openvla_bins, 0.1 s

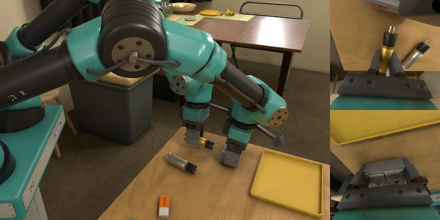R 203 123 830, -8 86 51, -45 42 -79, 80. L 90 85 869, -3 94 33, -42 29 -86, 25. Camera 529, 0 -88 -48

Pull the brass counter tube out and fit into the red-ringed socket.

128 128 128 128 128 128 184 130 126 129 144 131 125 38
